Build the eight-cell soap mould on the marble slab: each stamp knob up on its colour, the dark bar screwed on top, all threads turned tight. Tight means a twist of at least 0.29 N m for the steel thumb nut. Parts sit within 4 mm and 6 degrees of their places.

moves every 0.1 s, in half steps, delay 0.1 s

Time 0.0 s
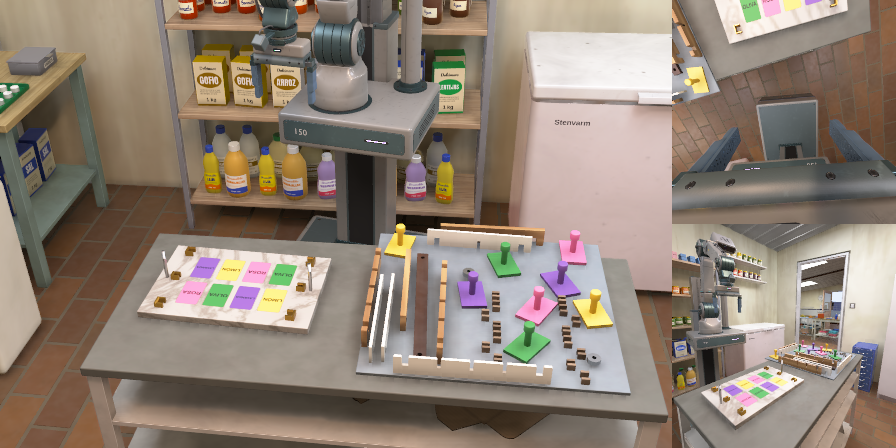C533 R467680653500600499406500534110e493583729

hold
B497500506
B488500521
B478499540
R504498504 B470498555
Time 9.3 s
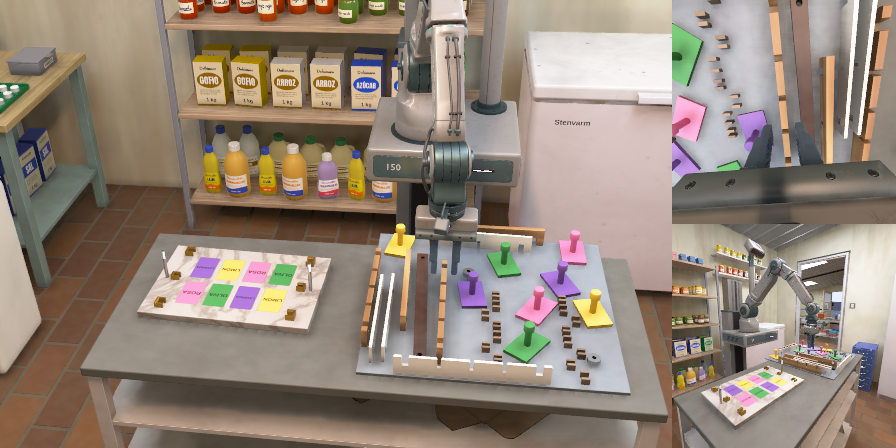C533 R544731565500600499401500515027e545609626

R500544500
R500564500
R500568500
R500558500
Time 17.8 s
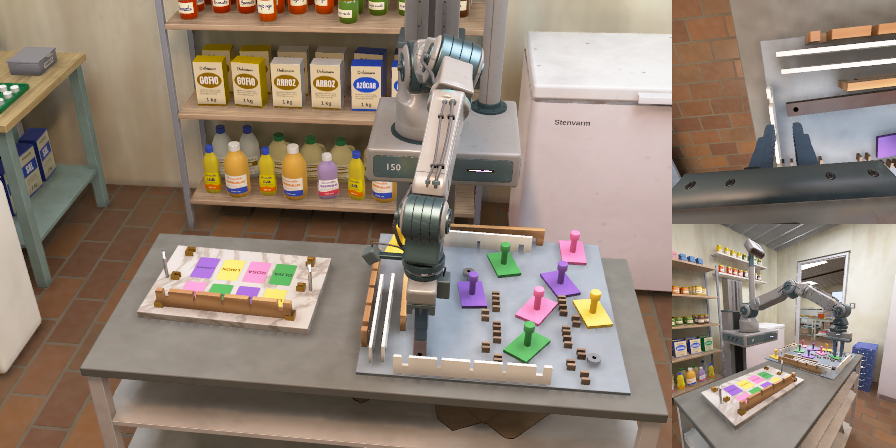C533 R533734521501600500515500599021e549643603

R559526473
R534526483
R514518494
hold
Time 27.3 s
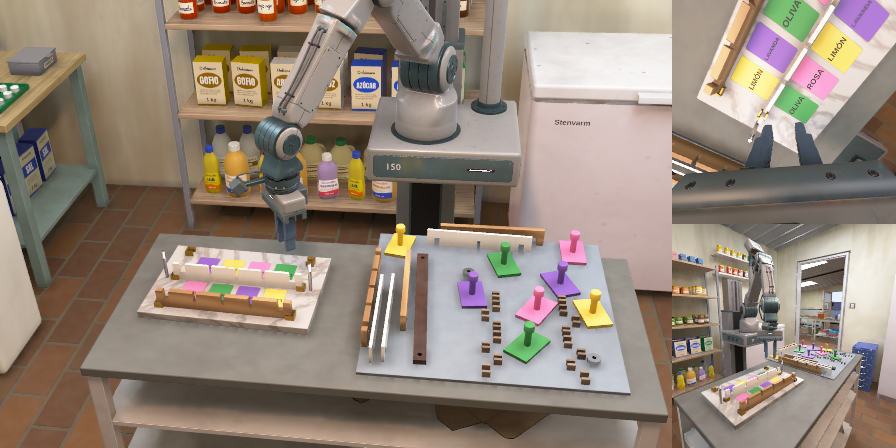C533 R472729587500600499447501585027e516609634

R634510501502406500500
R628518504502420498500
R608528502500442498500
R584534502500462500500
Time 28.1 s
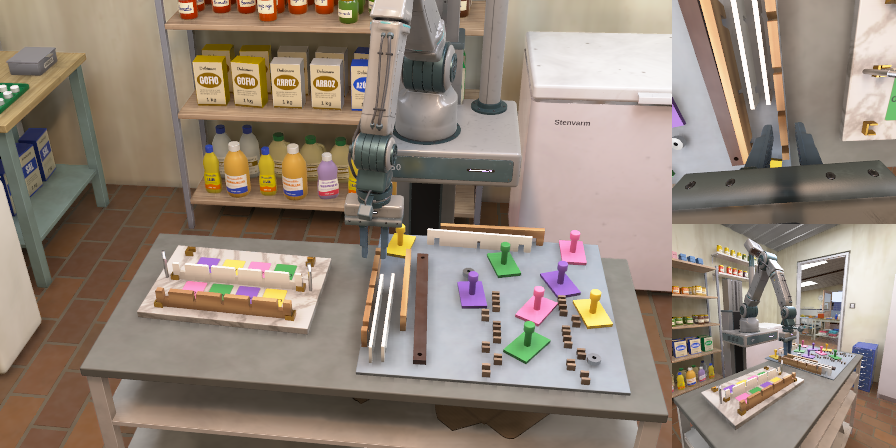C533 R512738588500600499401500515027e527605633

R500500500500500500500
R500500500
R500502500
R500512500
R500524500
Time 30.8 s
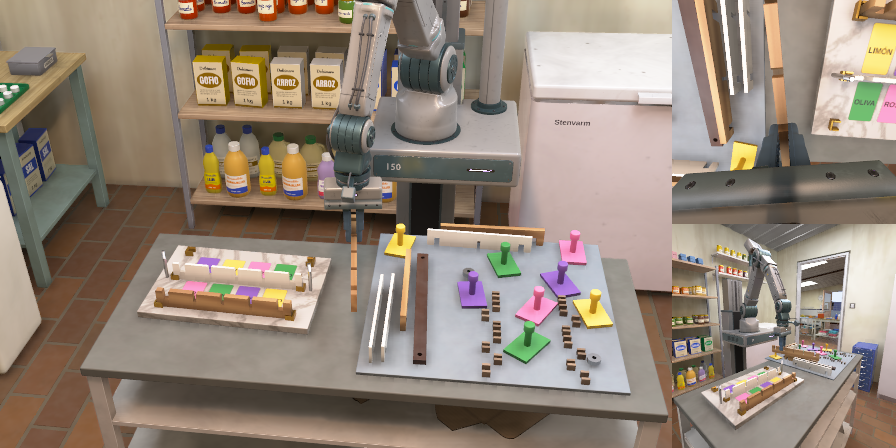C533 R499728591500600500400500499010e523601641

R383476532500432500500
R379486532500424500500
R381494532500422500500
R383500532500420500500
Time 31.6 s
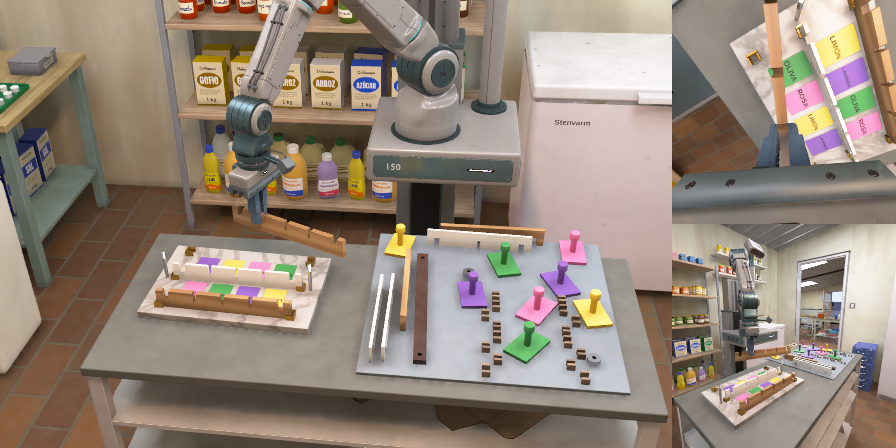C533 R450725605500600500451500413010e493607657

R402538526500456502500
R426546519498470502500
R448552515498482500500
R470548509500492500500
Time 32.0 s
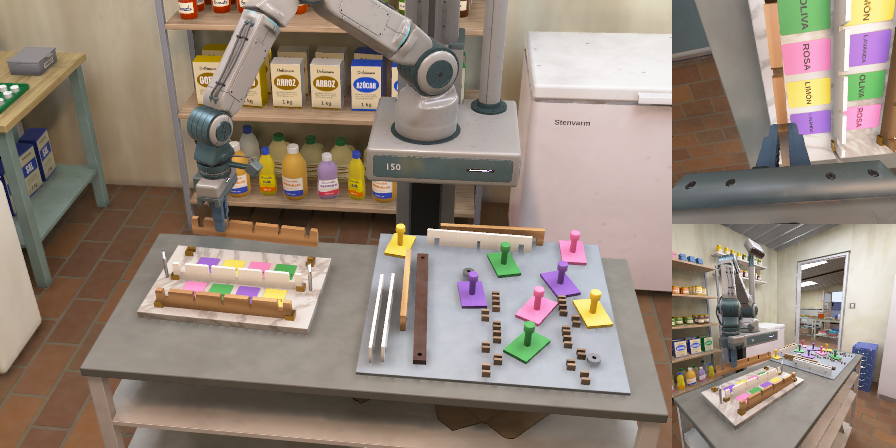C533 R432734610499600500478499402010e479618661

R486542502
R496522500
hold
hold
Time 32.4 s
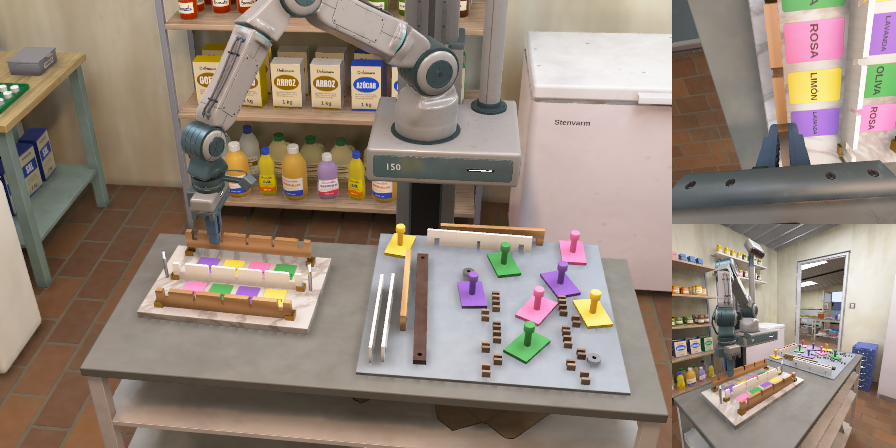C533 R429741611499600500480500402010e474625660

hold
R502500500
R502504500
R502506500
R500506500500500498500
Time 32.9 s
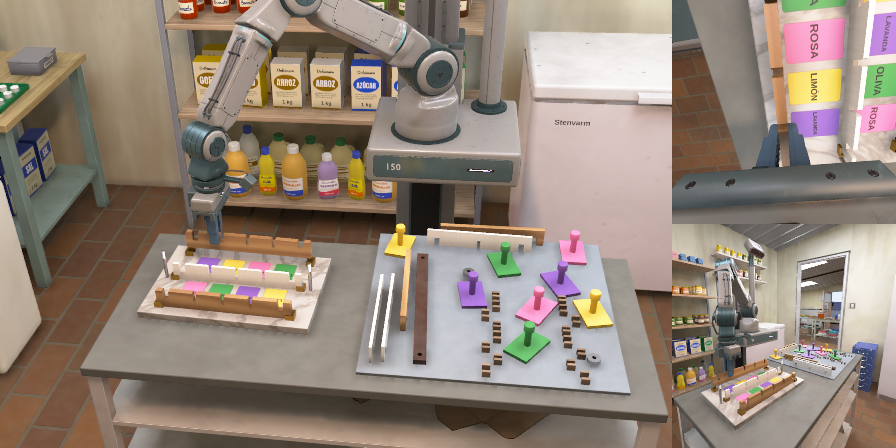C533 R429741611499600500480500402010e475625660

R500506500
R500508500
R502510500
R502510500
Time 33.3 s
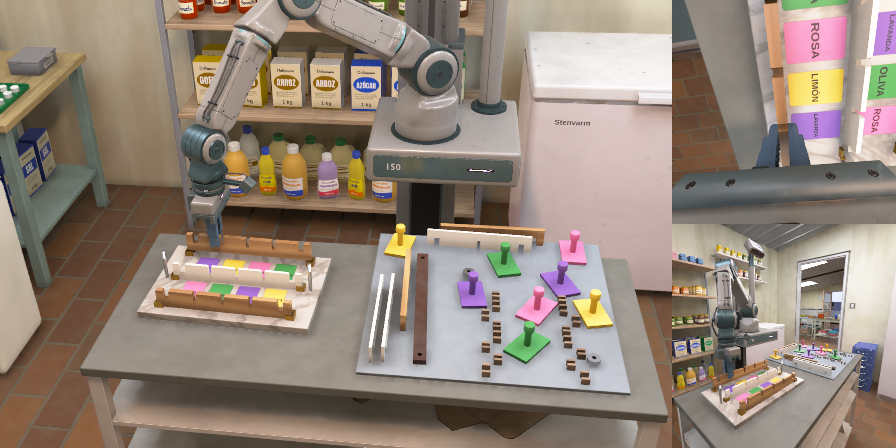C533 R429743611500600500480500402010e474626659

R500508500
R500508500
R500508500
R500508500
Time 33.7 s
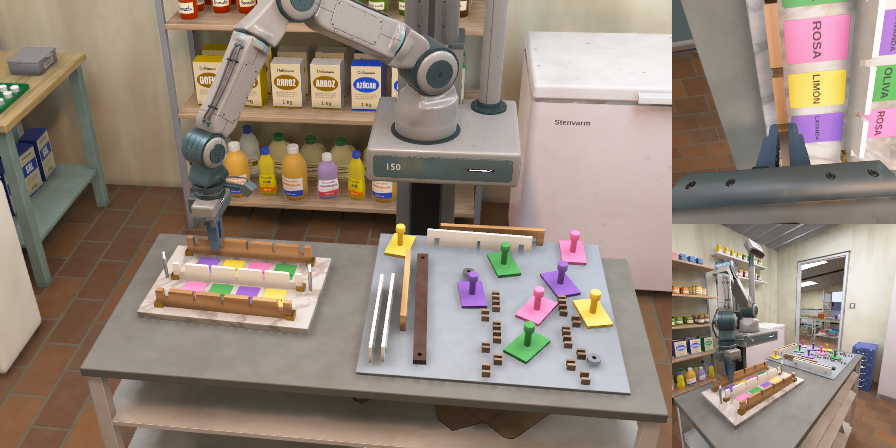C533 R429745611500600500480500402010e473627659

R500508500
hold
hold
R500500500
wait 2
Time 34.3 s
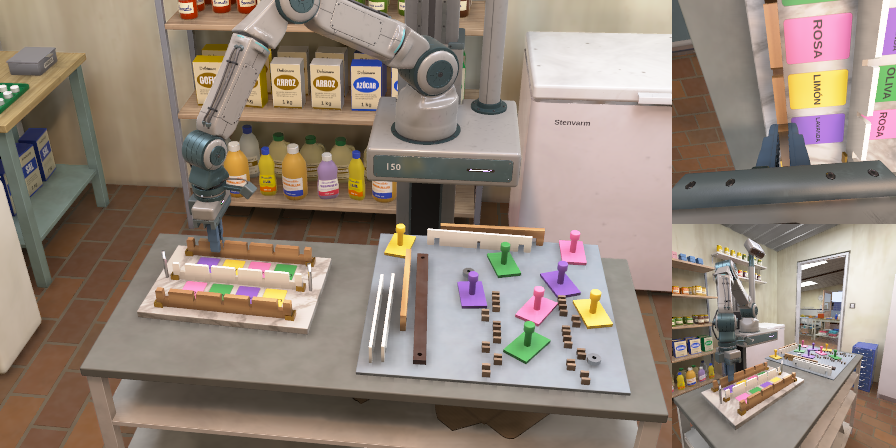C533 R429746611499600500480500402010e473628659

hold
R500500500500500500511
hold
hold
hold
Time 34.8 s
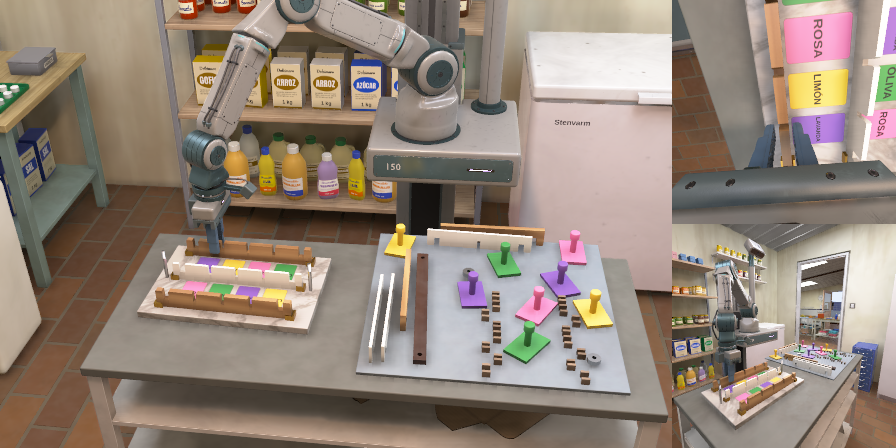C533 R429746611499600500480500402021e473628659

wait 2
R502482500
R506462498
R524446494500504500500
R548448489500510500500
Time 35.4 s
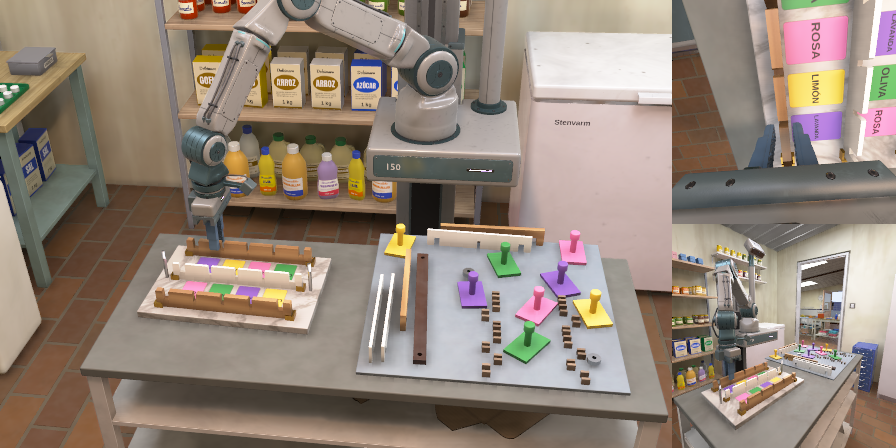C533 R429742611499600500480500402021e474625659

R576456483500520500500
R600470476500532500500
R617484470500546500500
R629494468500556500506
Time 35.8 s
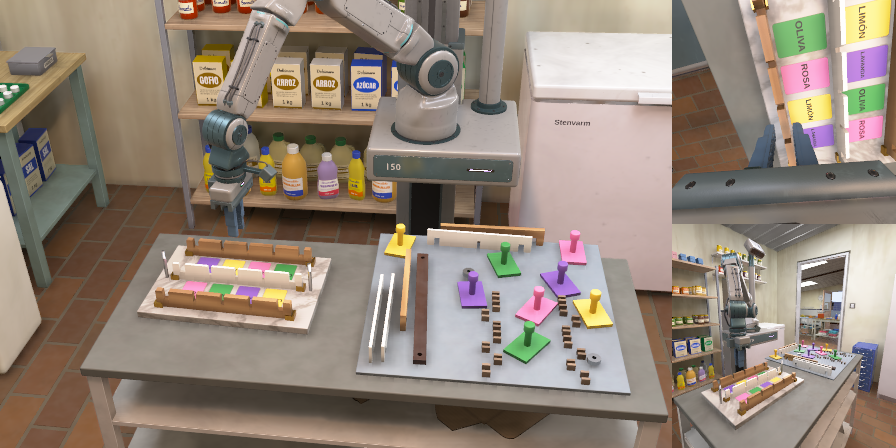C533 R443733607499600500467499406021e484615658

R633500467500564498500
R633500467500570498500
R631500467502574498500
R631500467502576500500
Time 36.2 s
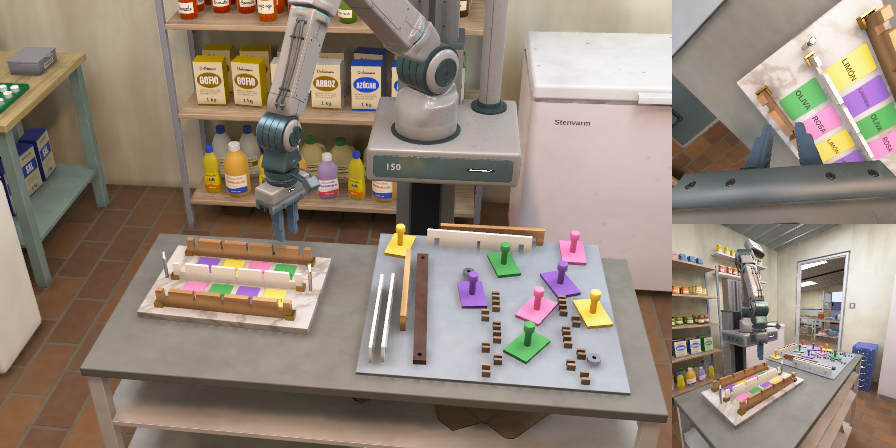C533 R471733600500600499430499429027e500607649

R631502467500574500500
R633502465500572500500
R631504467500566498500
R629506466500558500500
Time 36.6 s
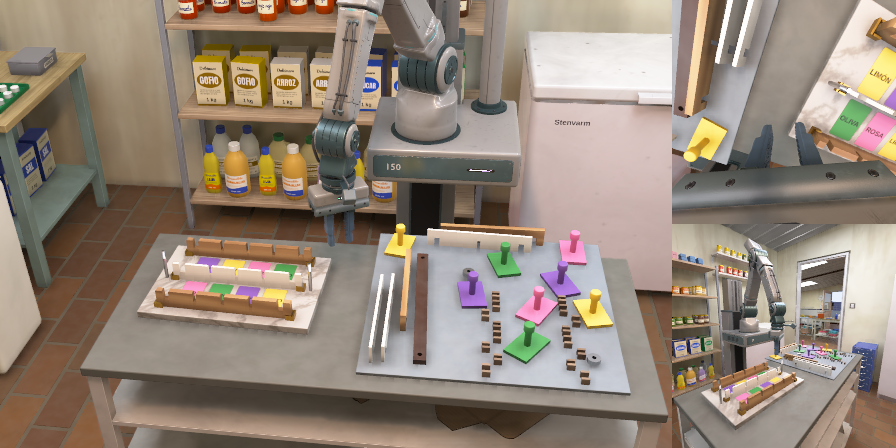C533 R498733593500600500403500474027e519603641

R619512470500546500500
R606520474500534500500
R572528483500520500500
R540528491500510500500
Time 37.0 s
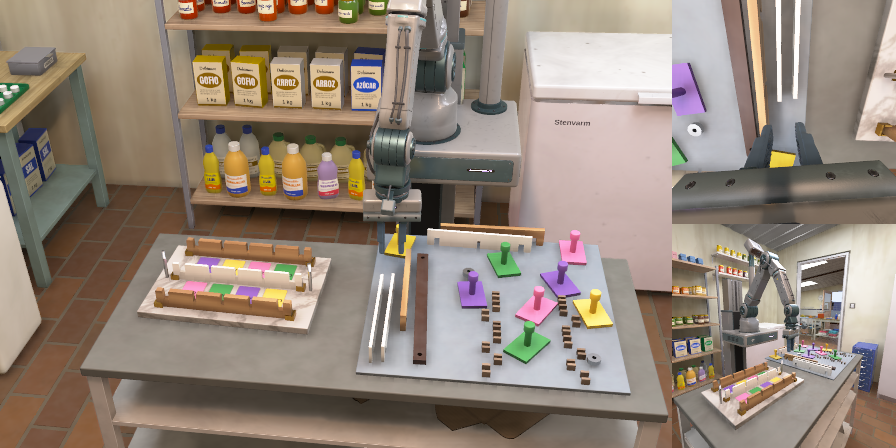C533 R523735587500600499400500509027e535603634

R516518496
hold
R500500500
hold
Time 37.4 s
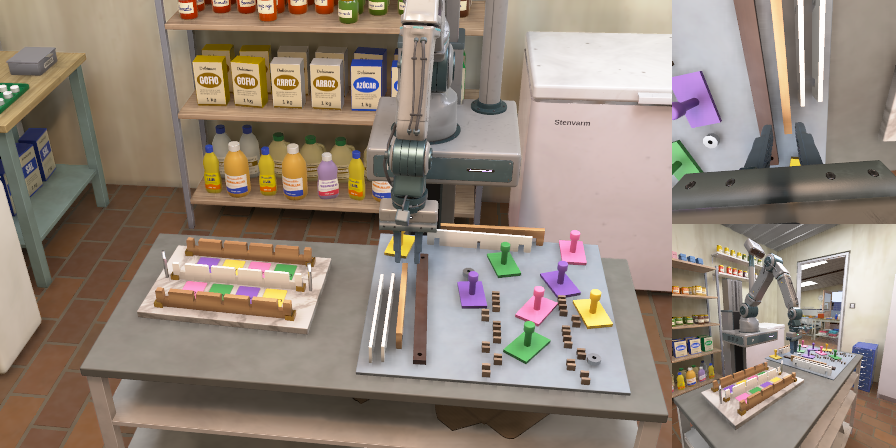C533 R529739586499600500401500513027e538605631

hold
hold
R500486496
R498474490500500500487
R494474474
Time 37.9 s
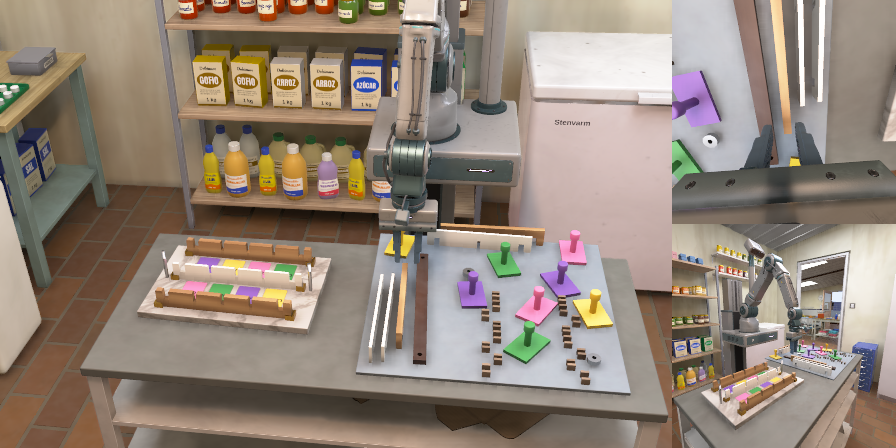C533 R528739586500600500401500513027e538605631

R491486458
R489502446
R489514442
R491522454
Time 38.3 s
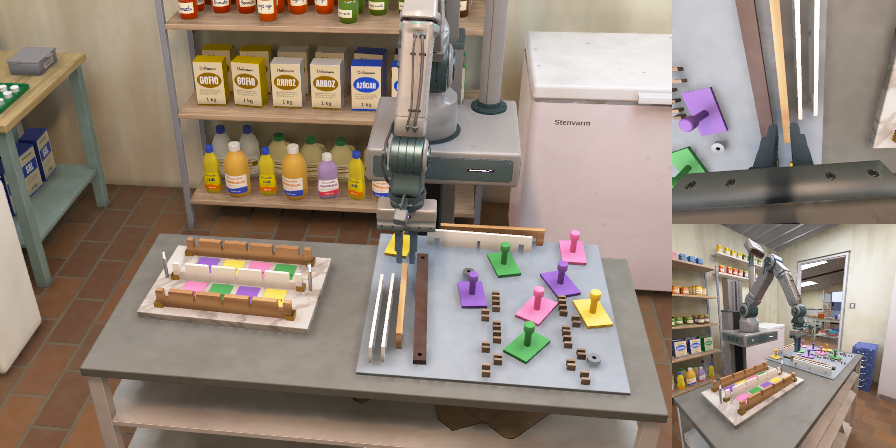C533 R527735578500600499401500513014e538606630

R493524472
R498514490
hold
hold
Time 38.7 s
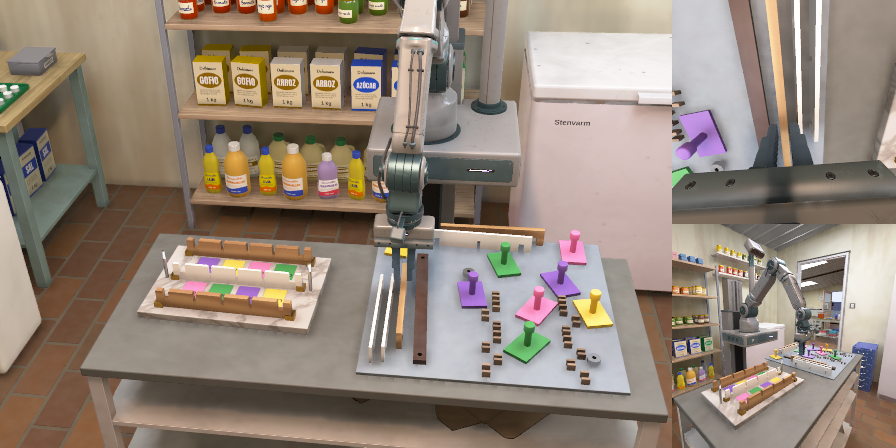C533 R525739571500600500401500513014e537611624

R500500500
R500504500
R500520500
R500538500
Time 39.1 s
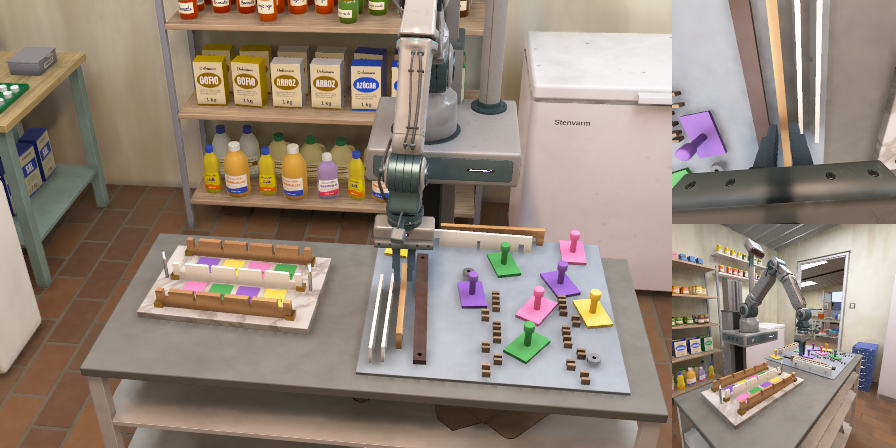C533 R526740571500600499401500513014e537611624

R500544500
R500536500
R500520500
hold
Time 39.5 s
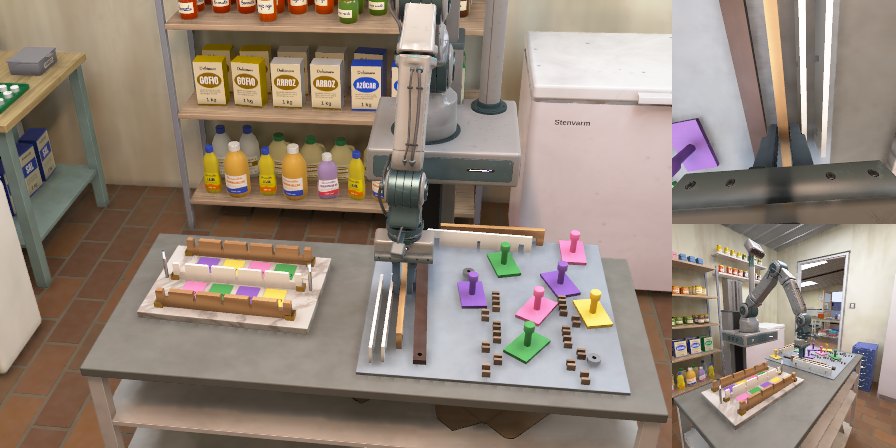C533 R526748571500600500401500513014e536616620

hold
R500500502500500500486
hold
hold
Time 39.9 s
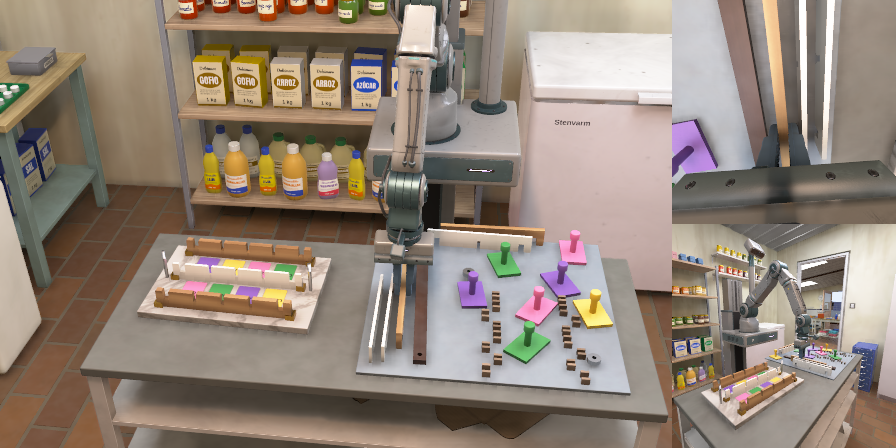C533 R526748571500600499401500513010e536617620

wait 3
R500484500
R498466500
R494442500
R488426504
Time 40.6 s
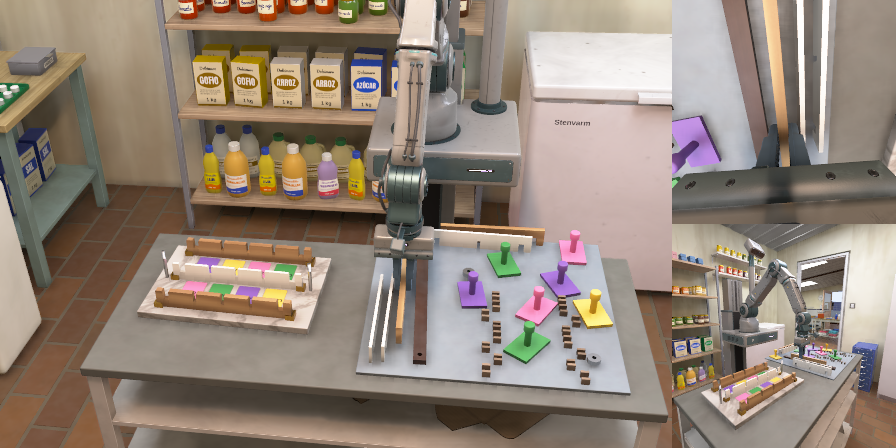C533 R525744571500600500401500513010e536615621

R476422508
R464426513
R446438517
R432450521500502500500
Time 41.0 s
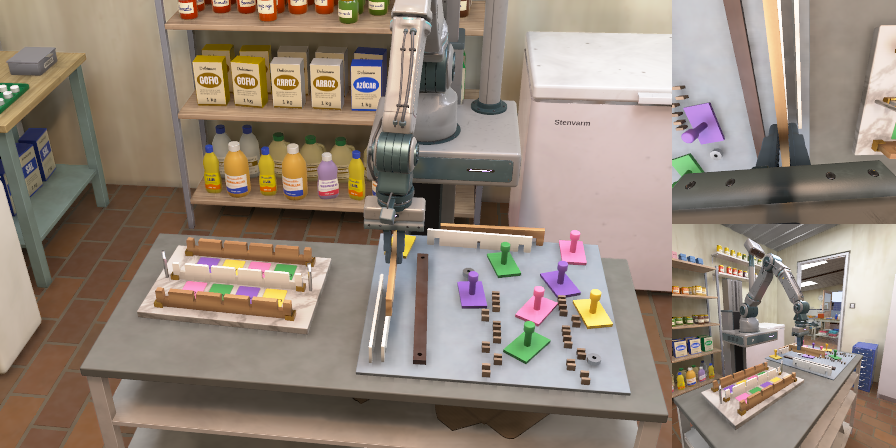C533 R520728573500600499401500513010e535606630

R413464528500504500500
R399476532500506500500
R387490538500506500500
R383502540500506500500
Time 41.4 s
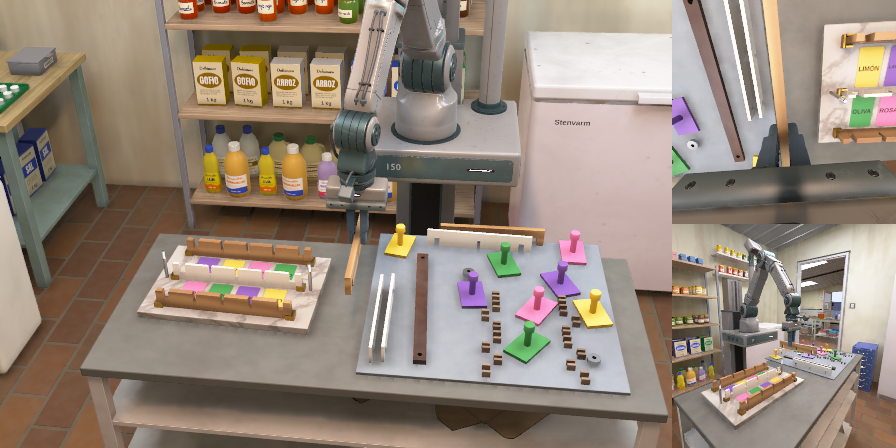C533 R501722579500600499401500516010e528602637

R387516538
R399524532500504500500
R418536526
R440544519
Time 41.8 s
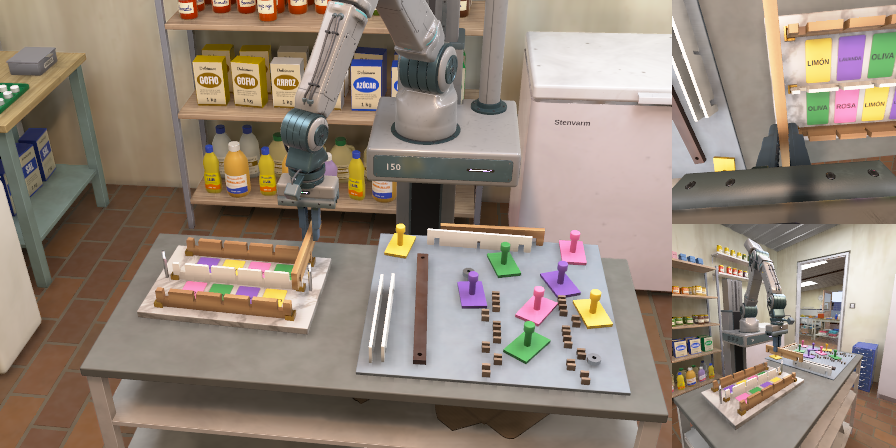C533 R478725587500600500402500519010e516605639

R466546511
R486540504
R496522502
hold
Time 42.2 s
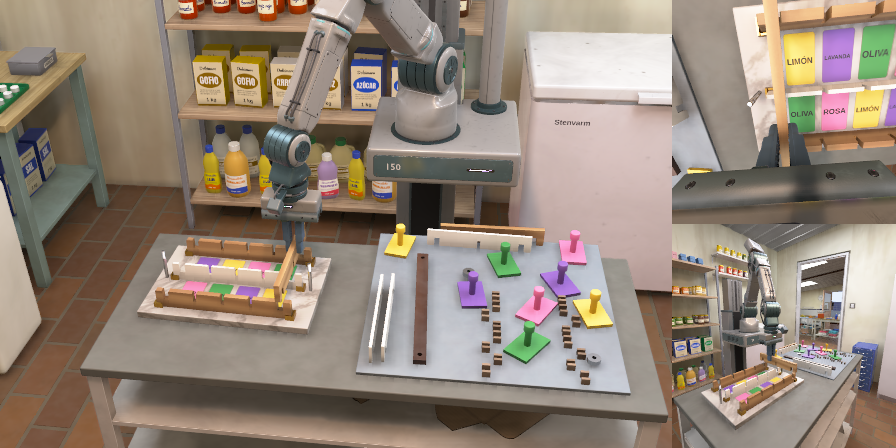C533 R472734589500600500402500519010e509610636

R500498500
hold
hold
R500502500
R500506500
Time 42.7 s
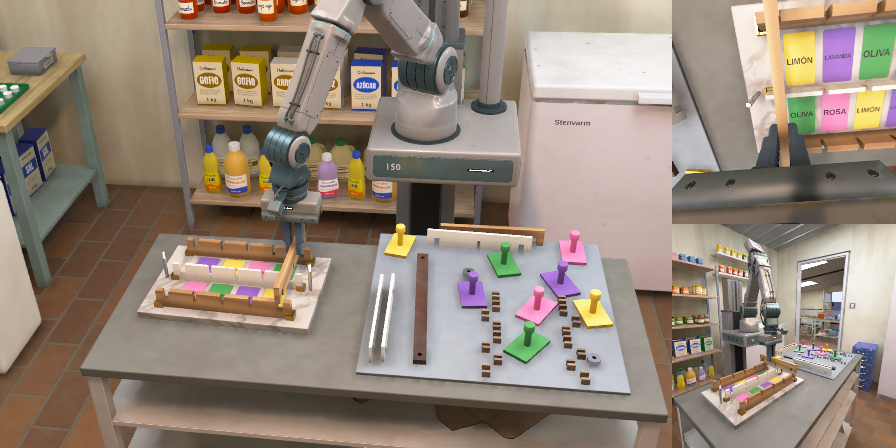C533 R472734589500600500402500519010e509611636

R500508500
R500506500
R502508500
R502510500
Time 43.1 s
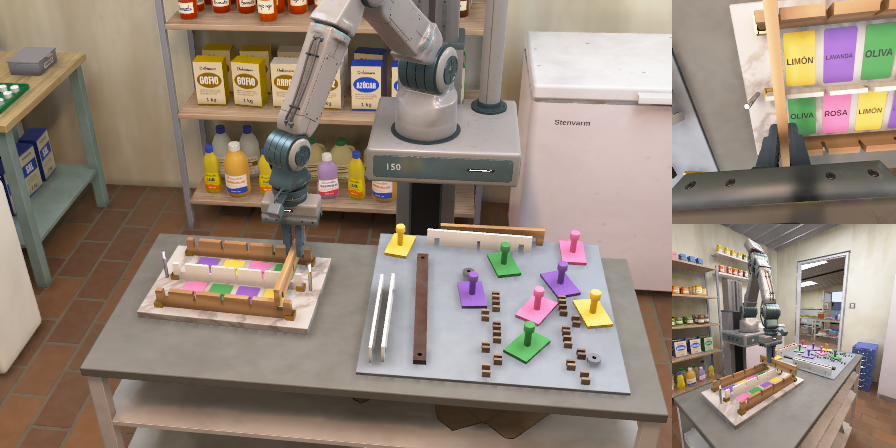C533 R472736589500600500402500519010e508612635

R500512500
R500510500
R500510500
R500510500
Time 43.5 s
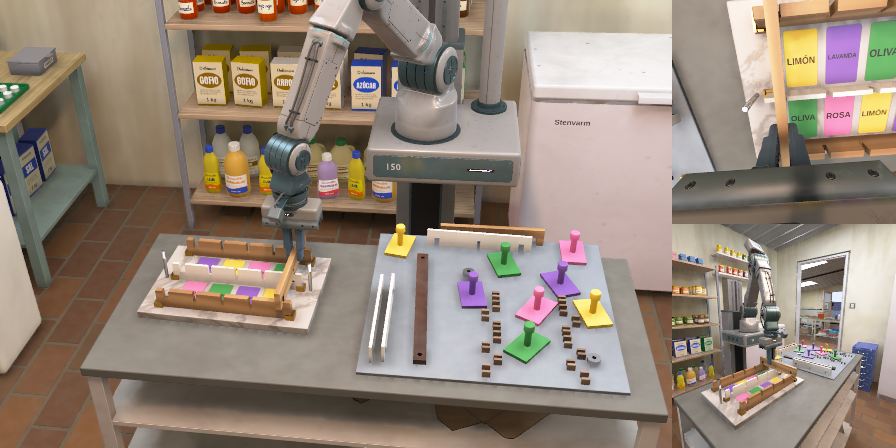C533 R472738589500600500402500519010e508613634

R500510500
R500510500
R500512500
R500512500
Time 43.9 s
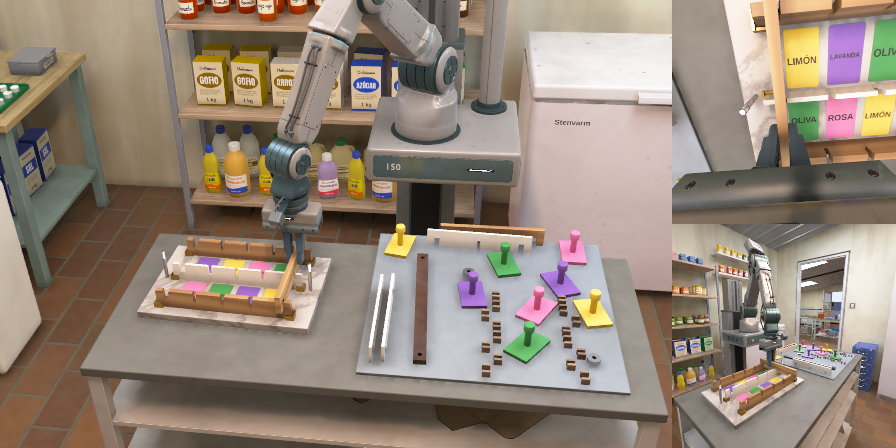C533 R472741589500600500402500519010e507614633

R500510500
R500510500
R500510500
R500510500
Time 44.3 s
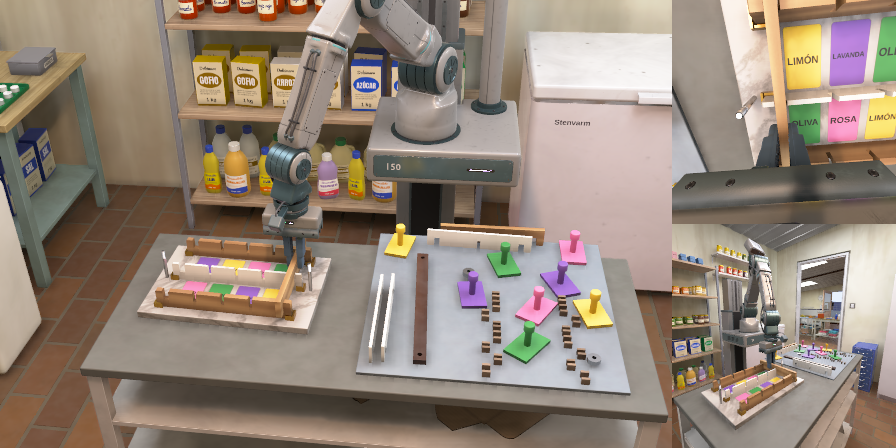C533 R472743589500600500402500519010e506616632

R500510500
R500512500
R500512500
R500510500
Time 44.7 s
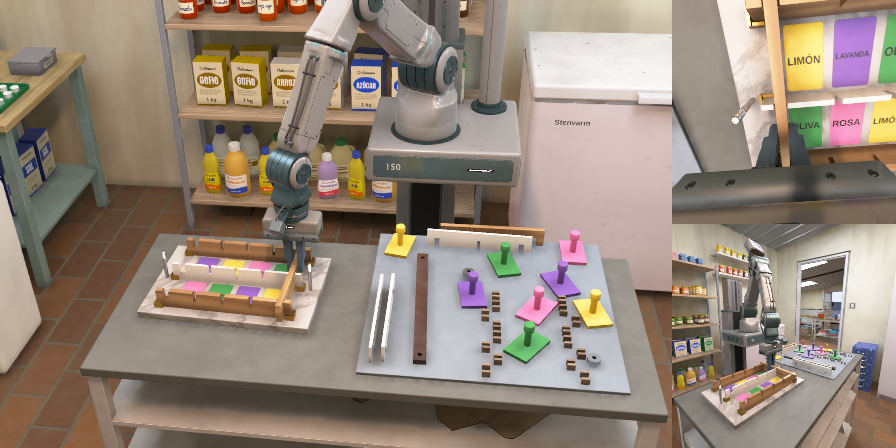C533 R472746589500600500402500519010e506617631

hold
R500504500
hold
hold
R500500500
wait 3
R500500500500500500511
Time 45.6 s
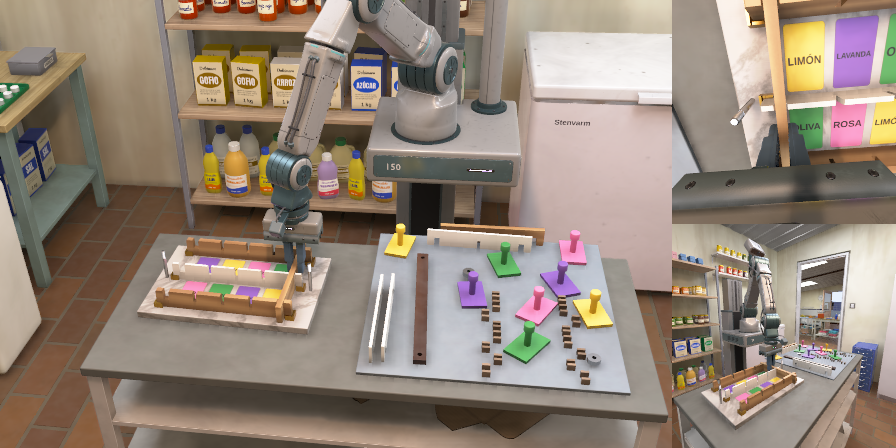C533 R472746589500600500402500519010e505617631

hold
hold
hold
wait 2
R500484500
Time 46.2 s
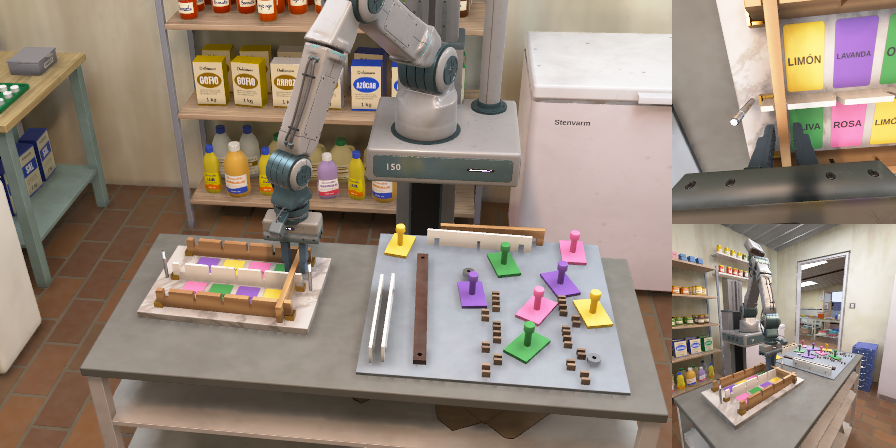C533 R472746589500600500402500519021e505617631

R500466500
R504442498
R512430494
R530432483
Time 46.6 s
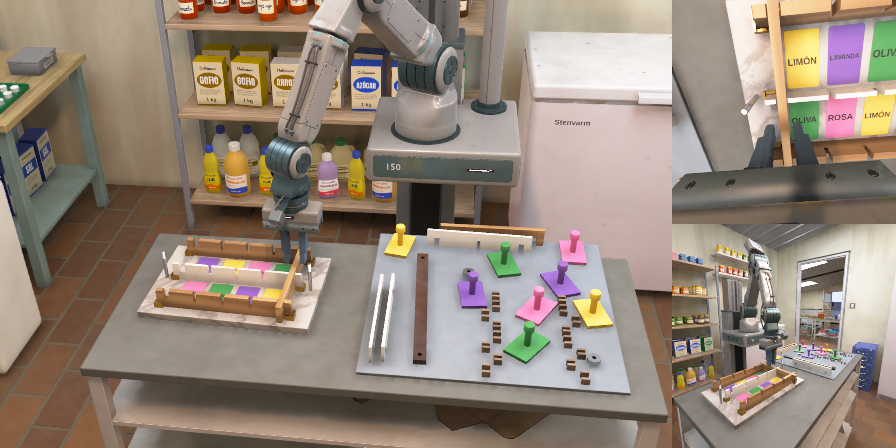C533 R472738588500600499402500519021e507614634

R547446471500500500490
R569462459500498500500
R585474448
R599490440500496500500
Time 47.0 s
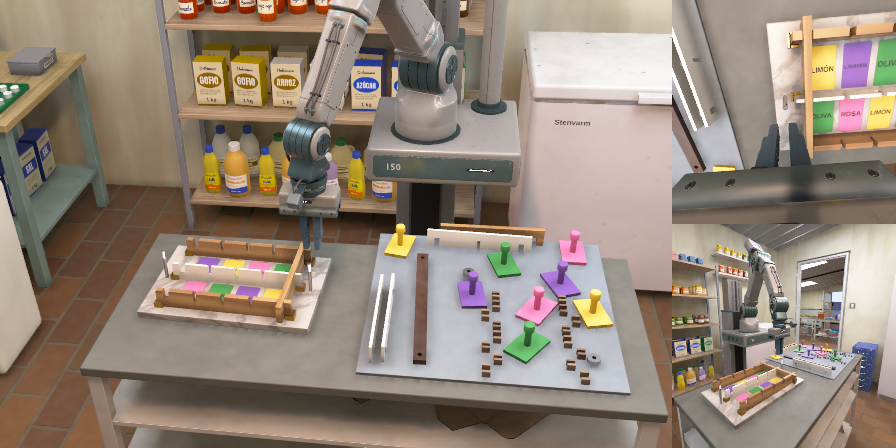C533 R484727582500600499402500518011e516607636

R605500436500496500500
R597514442500496500500
R583524450
R565540461500498498500
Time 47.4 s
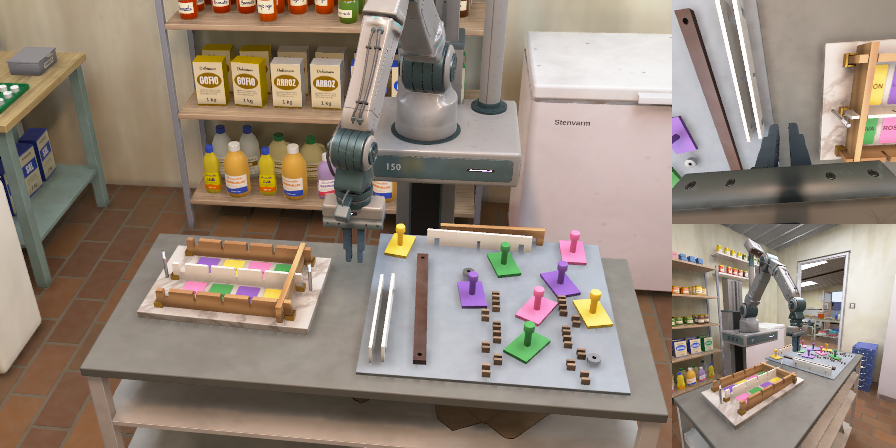C533 R504728570499600499401500516011e526608630

R549548469
R528548483500498500500
R512540494
R502522498
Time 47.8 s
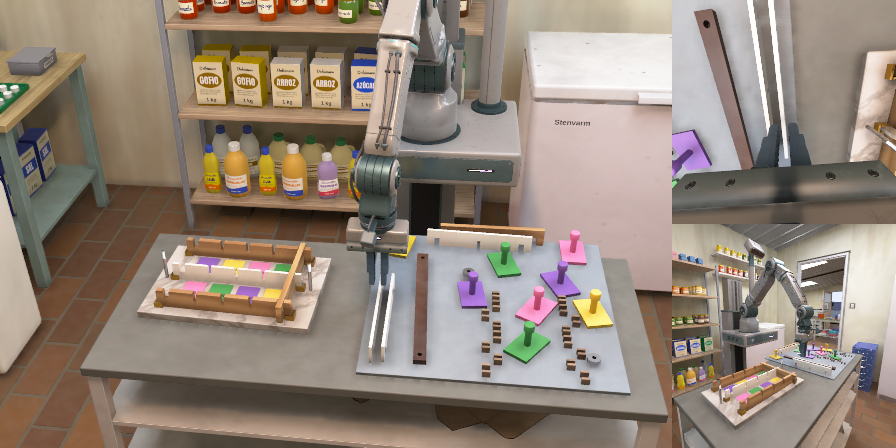C533 R513737564500600500401500515011e530614623

hold
R500500500
hold
R500502500
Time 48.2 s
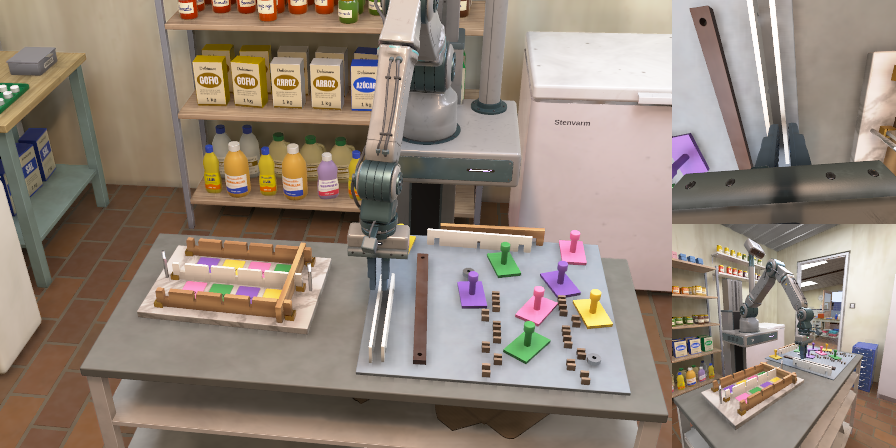C533 R513739564500600499401500515011e530616621

R500512500
R500524500
R500532500
R500530500
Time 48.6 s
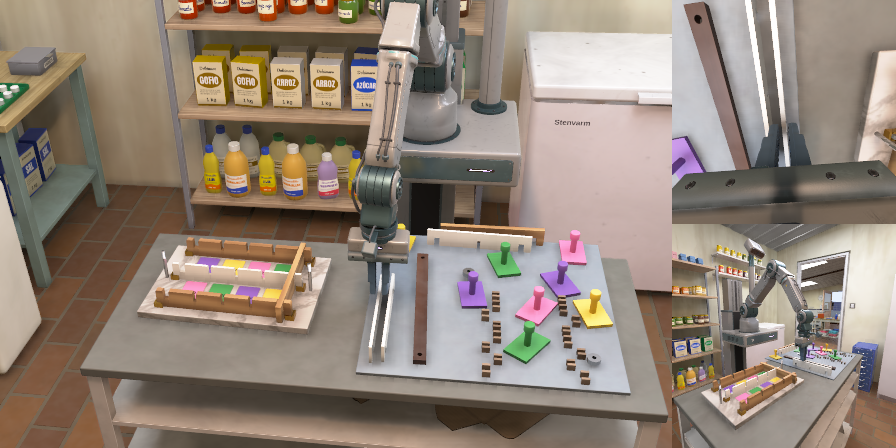C533 R513743564500600499401500515011e530617620

R500526500
R500522500
R500512500
hold
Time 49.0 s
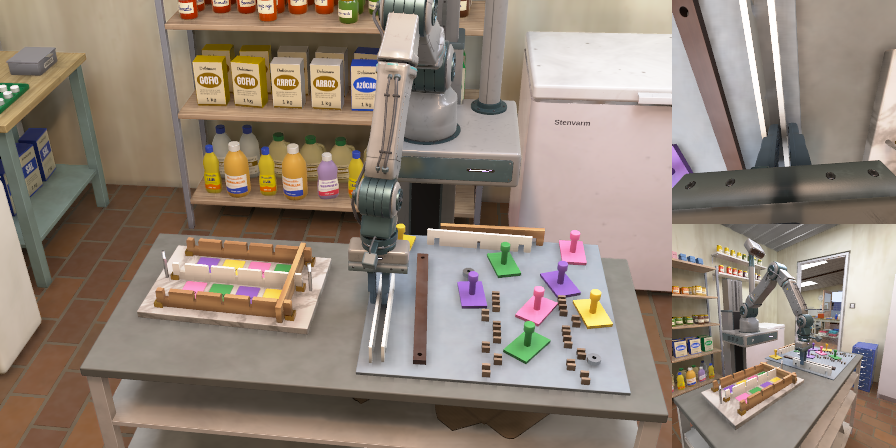C533 R513748564500600499401500515011e529621618

hold
R500500500500500500489
hold
hold
